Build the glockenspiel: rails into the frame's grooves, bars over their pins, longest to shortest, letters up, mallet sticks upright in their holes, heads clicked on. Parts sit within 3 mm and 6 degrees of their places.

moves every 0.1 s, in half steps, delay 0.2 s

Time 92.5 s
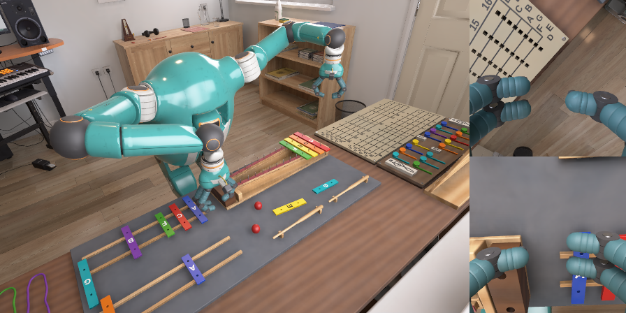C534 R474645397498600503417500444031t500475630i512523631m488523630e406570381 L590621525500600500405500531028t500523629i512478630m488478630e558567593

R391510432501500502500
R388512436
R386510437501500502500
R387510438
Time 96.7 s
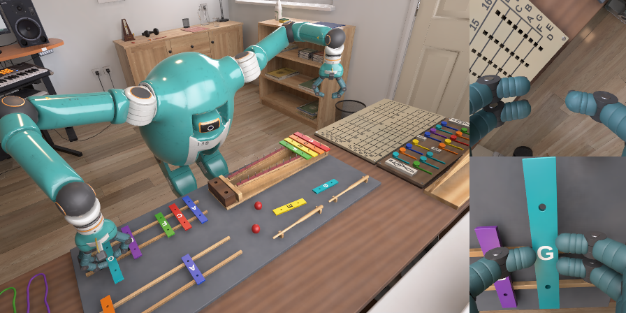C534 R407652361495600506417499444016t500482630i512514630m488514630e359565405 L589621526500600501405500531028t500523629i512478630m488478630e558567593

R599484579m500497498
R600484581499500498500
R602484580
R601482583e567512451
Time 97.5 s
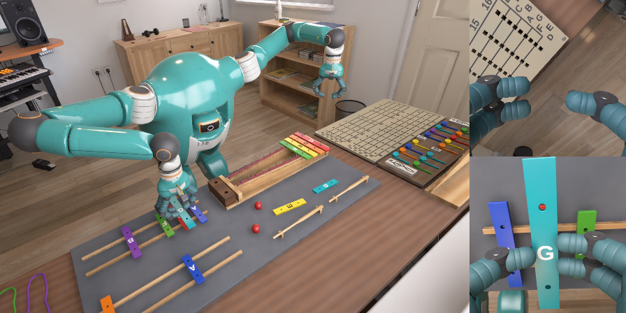C534 R452645396497600505417500444016t500482630i512514630m488515630e378570390 L589621526500600501405500531028t500523629i512478630m488478630e558567593

R602484580499500498500
R602484580
R603484582499500498500
R603484582498500496500e640496511
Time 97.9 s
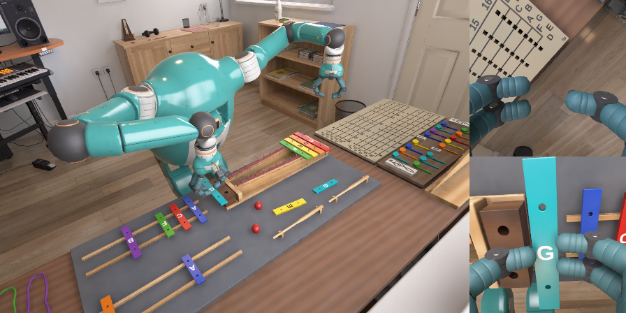C534 R474641414498600504417501444016t500482630i512514630m488515630e404572381 L590621526500600501405500531028t500523629i512478630m488478630e558567593

R603482582e636490526
R602482580e632490540
R602484580499500498500
R602484580498500496500
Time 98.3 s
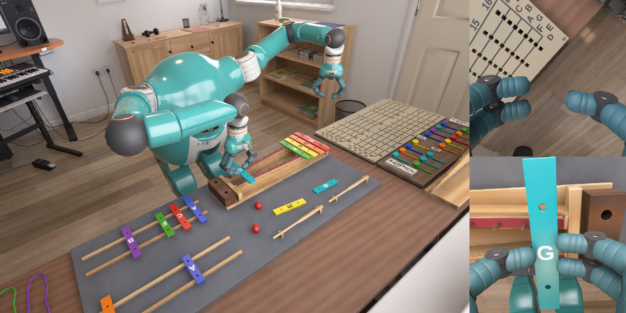C534 R497638432499600503417501444016t500482630i512514630m488515630e435572383 L589621525500600501405500531028t500523629i512478630m488478630e558567593

R600484581
R596484576498500496500
R588488569
R578494563
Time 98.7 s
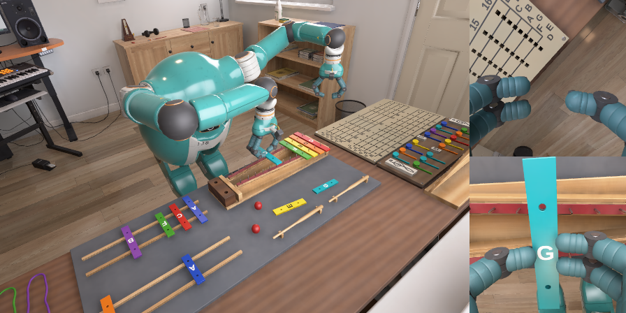C534 R516635447500600503417501444016t500482630i512514630m488515630e461571395 L590621525500600501405500531028t500523629i512478630m488478630e558567593

R570500555
R558512543
R544526532500500496500
R525534519
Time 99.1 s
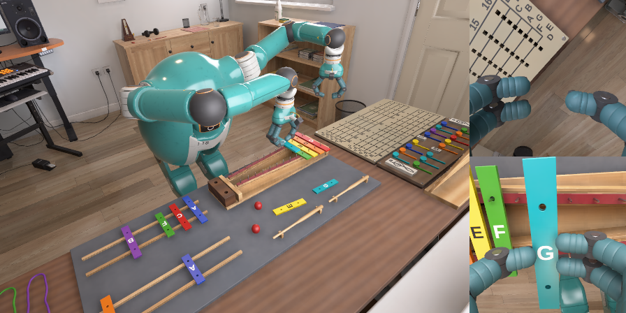C534 R536634463500600502417501444016t500482630i512514630m488514630e478571411 L590621526500600501405500531028t500523629i512478630m488478630e558567593

R510534506
R503522501
R500508500
hold
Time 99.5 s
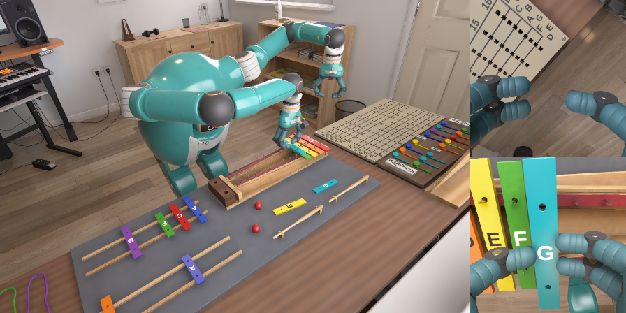C534 R540640466502600502417503444016t500482630i512514630m488515630e482575417 L589621525500600501405500531028t500523629i512478630m488478630e558567593

hold
R498508501
R496514500
R497518499e499502498
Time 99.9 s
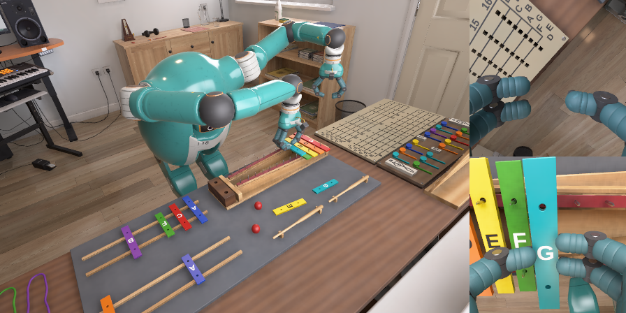C534 R540641466502600502417503444016t500482630i512514630m488515630e482576417 L589621526500600501405500531028t500523629i512478630m488478630e558567593

R500518500
R500522500
R500524500
R500516500
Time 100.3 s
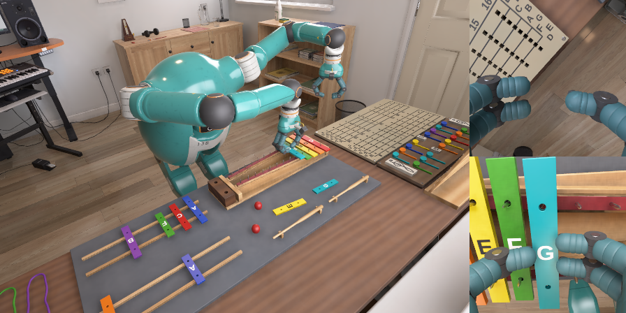C534 R540645466502600502417503444016t500482630i512514630m488515630e482577416 L589621526500600501405500531028t500523629i512478630m488478630e558567593

hold
R500502500
hold
Rt500505497m500497498
R500504500t500502499i500499499m500499499
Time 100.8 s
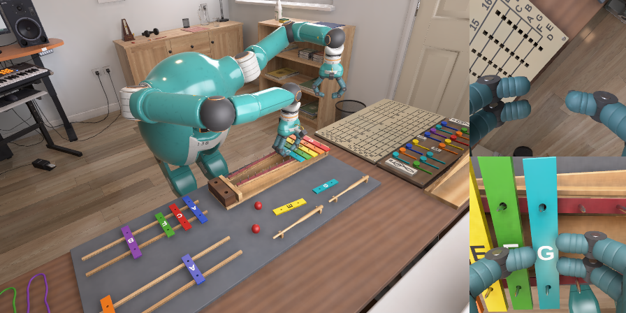C534 R540648466502600502417503444016t500482630i512515630m488515630e483579416 L589621526500600501405500531028t500523629i512478630m488478630e558567593

Rt500499500i500501500m500501500
R500502500t500497500i500502500m500502500
R499496498t500496501i500504500m500504500
R496478495t500494501i500505500m500505500
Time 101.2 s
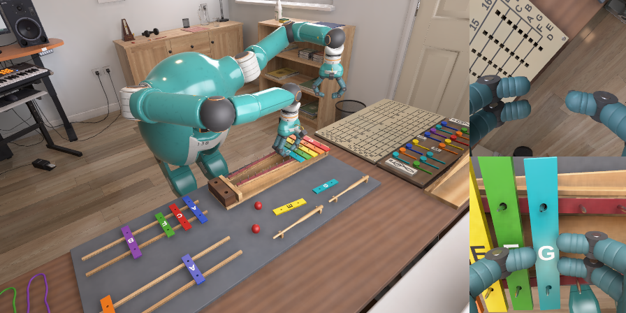C534 R540648466503600502417503444016t500482629i512515630m488515630e483579416 L589621526500600501405500531028t500523629i512478630m488478630e558567593

R488460493t500494500i500507500m500507500
R466460480t500496500
R445470464t500499500
R425484449499500503500
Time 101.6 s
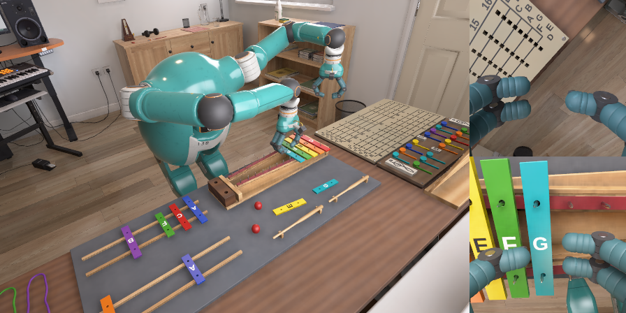C534 R538642465503600502417503444028t500476629i512521631m488521630e481576415 L590621526500600501405500531028t500523629i512478630m488478630e558567593

R413496442
R403504435
R397508431
R393510429499500503500e398494433
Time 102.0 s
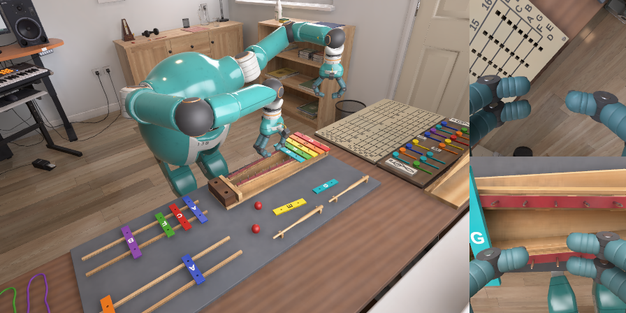C534 R521639454502600502417503444031t500475630i512523631m488523630e470573402 L590621526500600500405500531028t500523629i512478630m488478630e558567593

R393510429e390496441
R394510430e383500449
R394510430e374498458
R394510430499500503500e369496471
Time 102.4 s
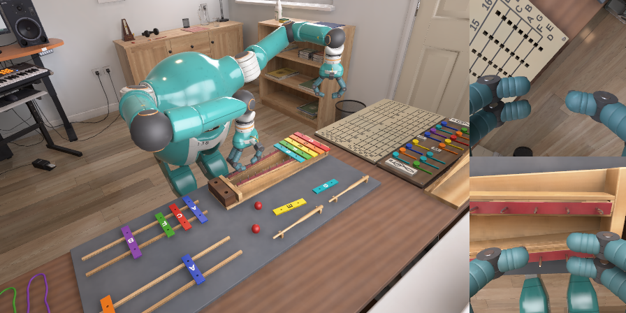C534 R498641439502600501417502444031t500475630i512523631m488523630e447572387 L590621526500600500405500531028t500523629i512478630m488478630e558567593

R398510433e369496484
R405510439e369498495
R413510442e378494509
R422516448
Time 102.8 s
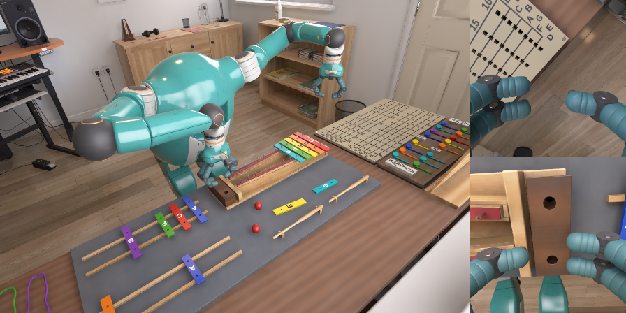C534 R475643424502600500417501444031t500475630i512523631m488523630e418572380 L589621525500600500405500531028t500523629i512478630m488478630e558567593

R433520456
R448528465
R461536474
R478538486
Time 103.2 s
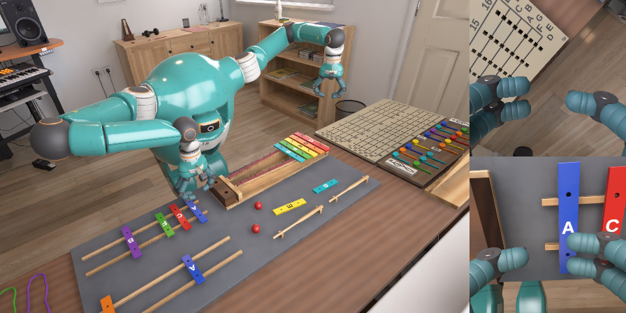C534 R459647413501600500417501444031t500475630i512523631m488523630e393572383 L589621526500600500405500531028t500523629i512478630m488478630e558568593

R493534494
R499522498
hold
hold
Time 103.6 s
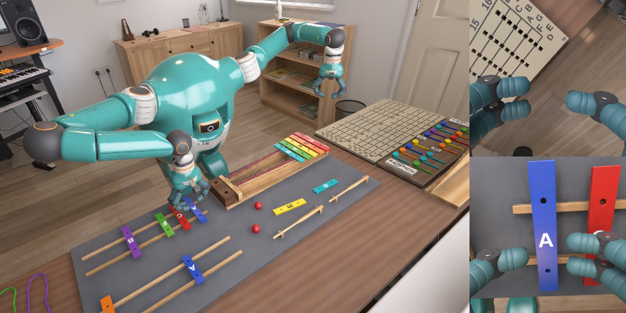C534 R455655410501600500417501444031t500475630i512523631m488523630e388574385 L590621526500600500405500531028t500523629i512478630m488478630e558568593

hold
R504514500t500507500i500495500m500495500
R506528499
R504522498i500495500
R502510499i500495500m500495500
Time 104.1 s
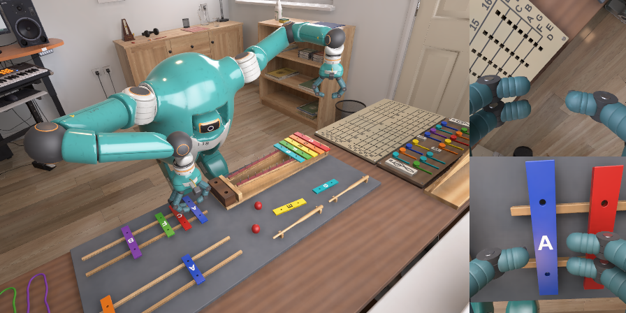C534 R455656410501600500417500444029t500477630i512523631m488523630e388575384 L589621526500600501405500531028t500523629i512478630m488478630e558568593

Rt500497500i500495500m500495500
Ri500499500m500501500
Rt500501498i500499499m500499499
Rt500504499i500498499m500498499
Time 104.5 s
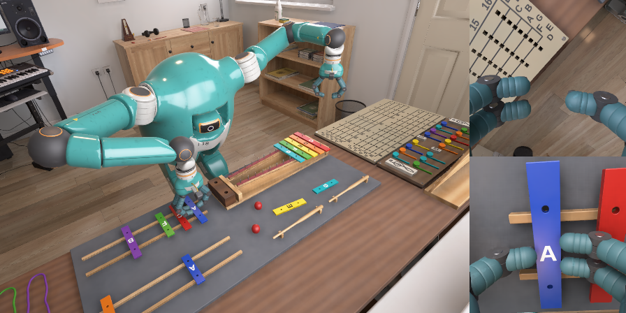C534 R456659410501600500417500444018t500482630i512517631m488517630e390577384 L589621526500600501405500531028t500523629i512478630m488478630e558568593

Rt500504499i500497499
hold
R500498500
Rt500503499
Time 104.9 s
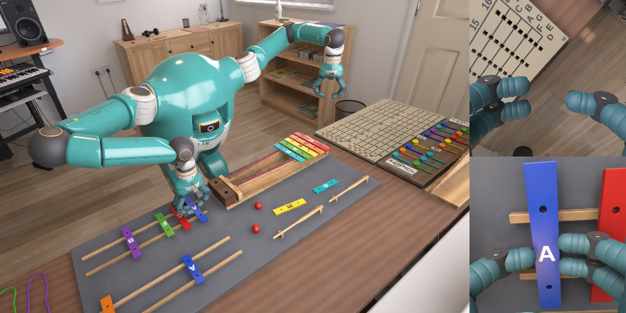C534 R456659410501600500417501444018t500482629i512516630m488516630e390577384 L590621526500600501405500531028t500523629i512478630m488478630e558568593

R500496500m500498499
R500494500i500497499
R500482500t500503499m500498500
R501468502i500496499m500497500
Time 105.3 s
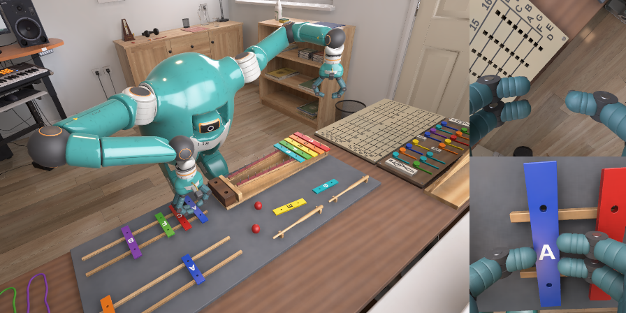C534 R456659410501600500417500444016t500482629i512515630m488516630e389577384 L590621526500600501405500531028t500523629i512478630m488478630e558568593

R508454507t500504498m500497499e506474504
R519446513t500505497i500495498m500496498
R539448526t500506497m500495498
R555458538t500507497i500494498
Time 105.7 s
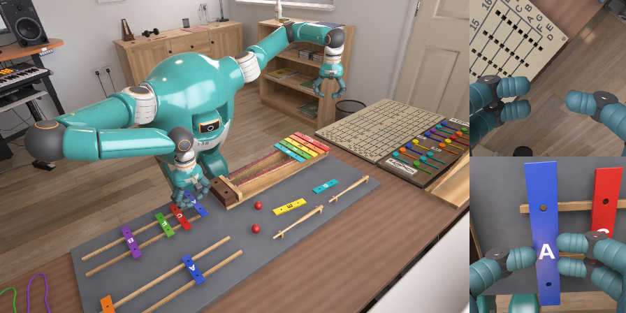C534 R457651411501600500417501444016t500482629i512515631m488515630e389573384 L589621526500600500405500530028t500523629i512478630m488478630e558568593

R573470547t500507496i500494497
R586480555t500508496i500493497m500494497
R596486563m500493497e638498497
R603488569e645494511
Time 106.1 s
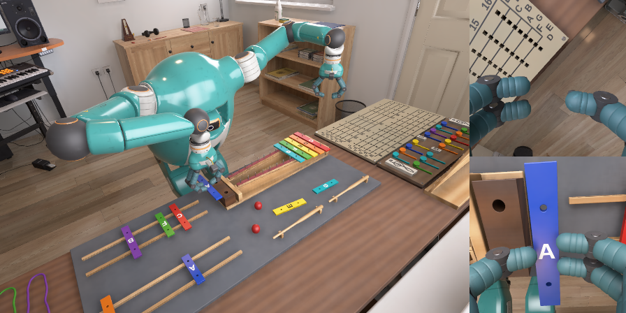C534 R470643420501600500417501444016t500482630i512515631m488515631e404571381 L589621526500600501405500531028t500523629i512478630m488478630e558567593

R607488571m500494497e644498525
R608490570500500500500i500494497e637500537
R607490571t500507496m500495498
R604490570
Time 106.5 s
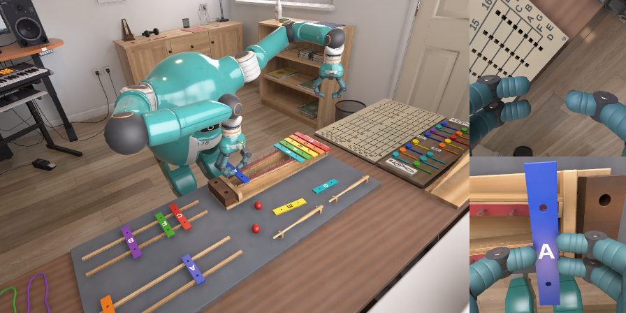C534 R493640435500600500417500444016t500482630i512515631m488515631e435571383 L590621526500600501405500531028t500523629i512478630m488478630e558567593

R597488565i500495498
R590492559t500506497m500496498
R581494555
R573498547
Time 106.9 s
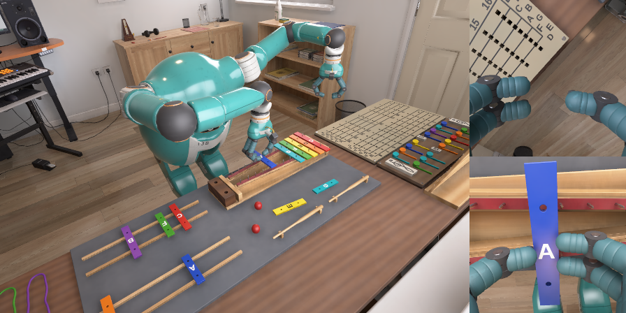C534 R515638450500600500417500444016t500482630i512515631m488515631e460571395 L590621526500600501405500531028t500523629i512478630m488478630e558567593

R563502539e548496550
R551508533e538500544
R535516523
R522524514i500496498
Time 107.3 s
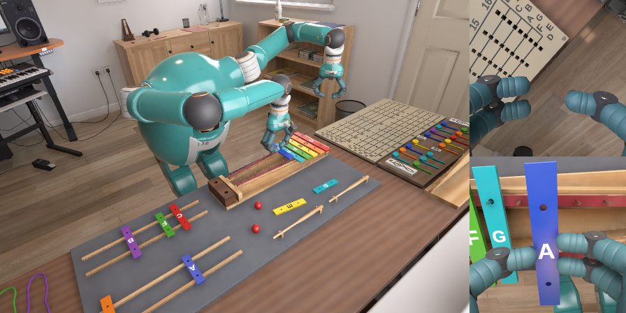C534 R529638459500600501417500444016t500482630i512515631m488515631e475572407 L590621526500600501405500531028t500523629i512478630m488478630e558568593

R509518505
hold
hold
R499502503
